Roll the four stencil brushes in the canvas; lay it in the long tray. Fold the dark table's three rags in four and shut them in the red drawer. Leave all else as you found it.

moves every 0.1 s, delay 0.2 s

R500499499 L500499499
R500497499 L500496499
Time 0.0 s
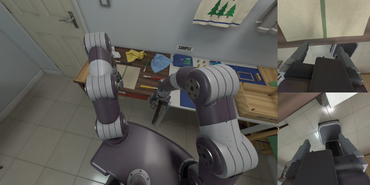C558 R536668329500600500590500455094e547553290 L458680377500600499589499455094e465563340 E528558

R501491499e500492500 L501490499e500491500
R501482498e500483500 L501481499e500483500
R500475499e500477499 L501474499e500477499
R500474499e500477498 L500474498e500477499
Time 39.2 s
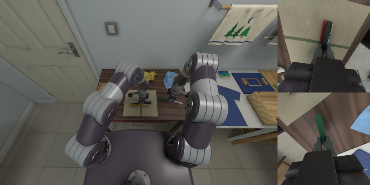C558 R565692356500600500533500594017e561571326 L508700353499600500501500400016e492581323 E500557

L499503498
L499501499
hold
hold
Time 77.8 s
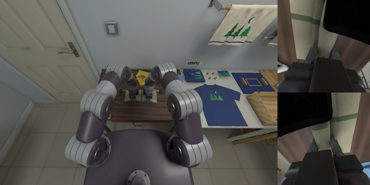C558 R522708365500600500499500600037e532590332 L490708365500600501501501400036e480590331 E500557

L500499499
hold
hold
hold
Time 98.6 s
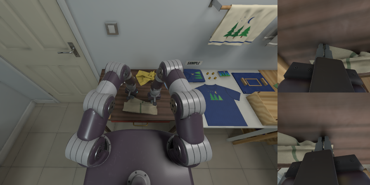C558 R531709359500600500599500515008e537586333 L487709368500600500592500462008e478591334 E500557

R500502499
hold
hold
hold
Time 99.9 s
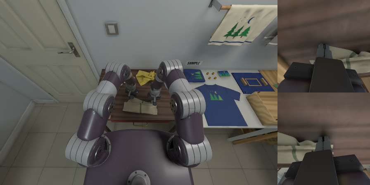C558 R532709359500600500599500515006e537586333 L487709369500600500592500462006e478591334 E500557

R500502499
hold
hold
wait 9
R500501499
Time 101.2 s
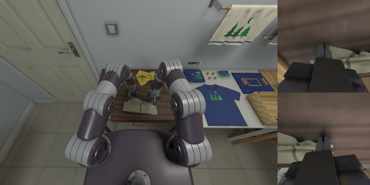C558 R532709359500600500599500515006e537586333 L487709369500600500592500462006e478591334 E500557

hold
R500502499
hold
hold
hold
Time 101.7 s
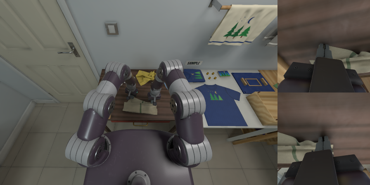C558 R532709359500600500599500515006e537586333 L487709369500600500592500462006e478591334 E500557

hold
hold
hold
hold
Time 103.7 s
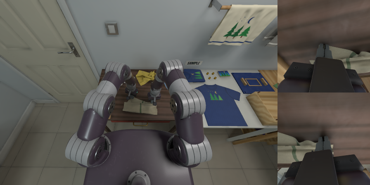C558 R532709359500600500599500515006e537586333 L487709369500600500592500462006e478591334 E500557

hold
hold
hold
hold
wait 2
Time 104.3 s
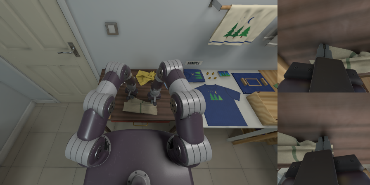C558 R532709359500600500599500515006e537586333 L487709369500600500592500462006e478591334 E500557

hold
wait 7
R500500500 L498500499500499500500
R499498502500501500500 L497499500
R499496506 L496497502500497500500
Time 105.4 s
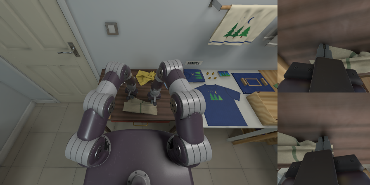C558 R532709359500600500599500515006e537586333 L487709369500600500592500462006e478591334 E500557

R499495509500502500490 L495496503501495500500
R499496512501503500500 L494496504501492500500
R498498514501504500500 L494497505500490500500
R498499515500504500500 L494498506500489500500
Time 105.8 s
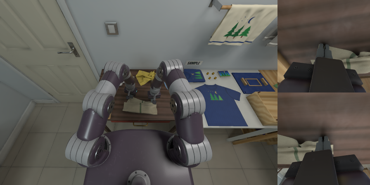C558 R531707361500600500599500513006e537586333 L486708369500600500594500467006e477590334 E500557

R499499515500504499500 L494499506500489500500
R499498516501504499500 L494499506500488500500
R499499515501504500500 L494499506500488500500
R499499514500504500500 L495499505501489500500
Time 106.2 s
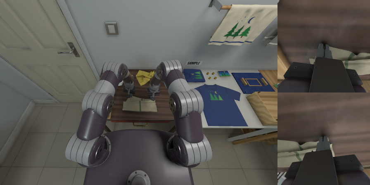C558 R530707368501600500600499507002e537588334 L483707372500600500598500483006e475591335 E500557

R499499513500504500500 L495499505501491500500
R499499510 L496499504500493500500
R499499507501502500500 L497499502500495499490
hold
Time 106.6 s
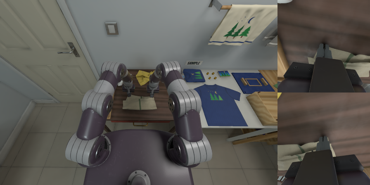C558 R530707374500600500600500502002e537591336 L481707374500600500600500498002e474592335 E500557

hold
hold
hold
hold
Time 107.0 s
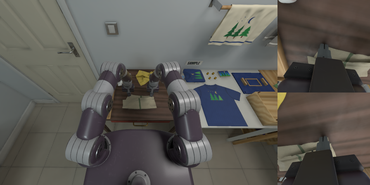C558 R529707375500600500600500500002e537592336 L480707375500600500600500501002e473592335 E500557

hold
hold
hold
hold
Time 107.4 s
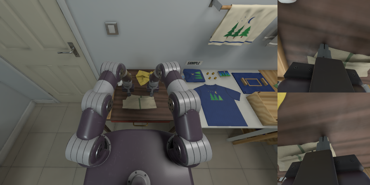C558 R529707375500600500600500500002e537592336 L480707375500600500600500501002e473592335 E500557

hold
hold
hold
hold
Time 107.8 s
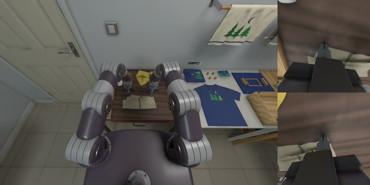C558 R529707375500600500600500500002e537592336 L480707375500600500600500501002e473592335 E500557

hold
hold
hold
hold
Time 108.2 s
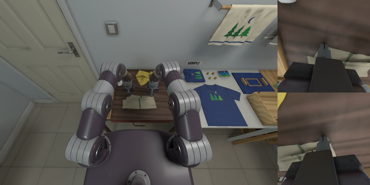C558 R529707375500600500600500500002e537592336 L480707375500600500600500501002e473592335 E500557

hold
hold
hold
hold
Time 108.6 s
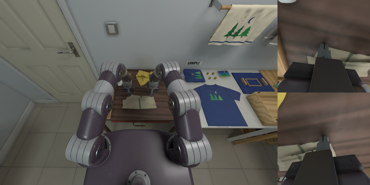C558 R529707375500600500600500500002e537592336 L480707375500600500600500501002e473592335 E500557

hold
hold
hold
hold
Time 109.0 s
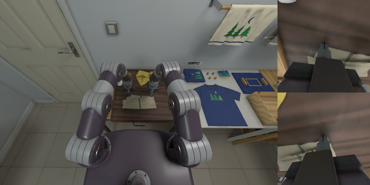C558 R529707375500600500600500500002e537592336 L480707375500600500600500501002e473592335 E500557

hold
hold
hold
hold
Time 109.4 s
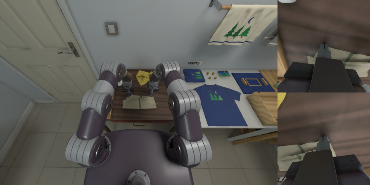C558 R529707375500600500600500500002e537592336 L480707375500600500600500501002e473592335 E500557

hold
hold
hold
hold
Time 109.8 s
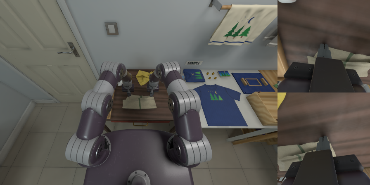C558 R529707375500600500600500500002e537592336 L480707375500600500600500501002e473592335 E500557

hold
hold
hold
hold
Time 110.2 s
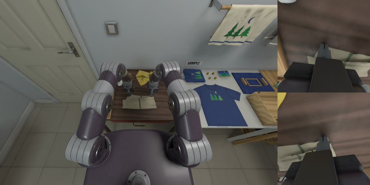C558 R529707375500600500600500500002e537592336 L480707375500600500600500501002e473592335 E500557

hold
hold
hold
hold
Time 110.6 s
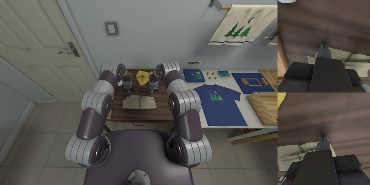C558 R529707375500600500600500500002e537592336 L480707375500600500600500501002e473592335 E500557

hold
hold
hold
hold
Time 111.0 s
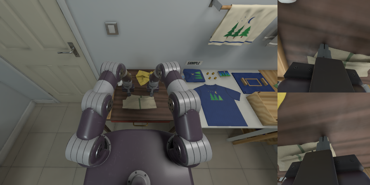C558 R529707375500600500600500500002e537592336 L480707375500600500600500501002e473592335 E500557

hold
hold
hold
hold
hold
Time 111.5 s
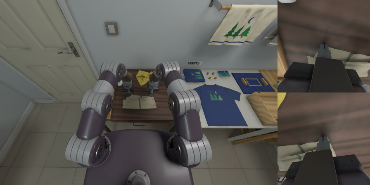C558 R529707375500600500600500500002e537592336 L480707375500600500600500501002e473592335 E500557

hold
hold
hold
hold
hold
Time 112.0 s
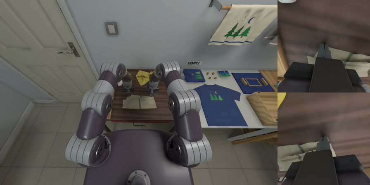C558 R529707375500600500600500500002e537592336 L480707375500600500600500501002e473592335 E500557

hold
hold
hold
hold
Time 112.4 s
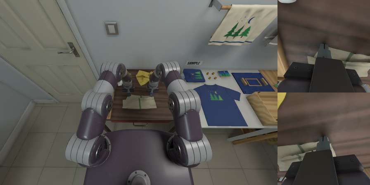C558 R529707375500600500600500500002e537592336 L480707375500600500600500501002e473592335 E500557

hold
hold
hold
hold
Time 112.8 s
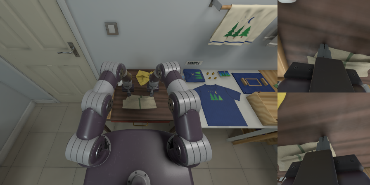C558 R529707375500600500600500500002e537592336 L480707375500600500600500501002e473592335 E500557

hold
hold
hold
hold
hold
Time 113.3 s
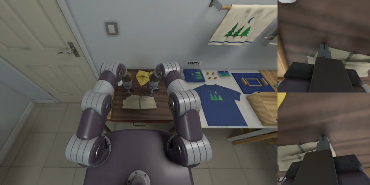C558 R529707375500600500600500500002e537592336 L480707375500600500600500501002e473592335 E500557

hold
hold
hold
hold
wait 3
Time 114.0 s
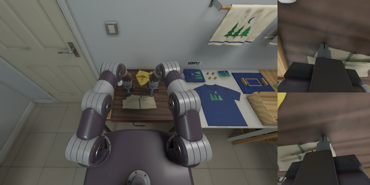C558 R529707375500600500600500500002e537592336 L480707375500600500600500501002e473592335 E500557

hold
R500497498 L500498498
R500495496 L500495497
R500492494 L500492494
R500490492 L500490491
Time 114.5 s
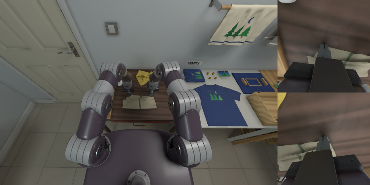C558 R529707375500600500600500500002e537591336 L481707374500600500600500501002e473592335 E500557

R500487491 L500488491
R500487490 L500487491
R499487490 L499486490
R499487490 L499486490
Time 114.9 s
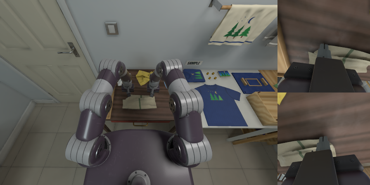C558 R530702372500600501600500500002e537587334 L481703372500600501600500501002e473587334 E500557

R499486490 L500486490
R500486490 L500487490
R500487491 L500487491
R500488492 L500488492
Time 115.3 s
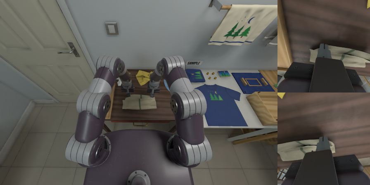C558 R529697368500600501600500500002e537581332 L481697368500600501600500501002e473581332 E500557

R500491494 L500491494
R500494495 L500494495
R500497497
hold
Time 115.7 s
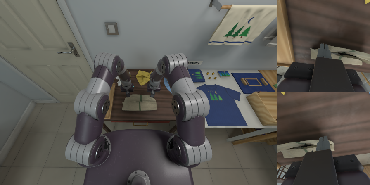C558 R529693366500600501600500500002e537576330 L481694365500600501600500501002e473576330 E500557

hold
R500499499
hold
hold
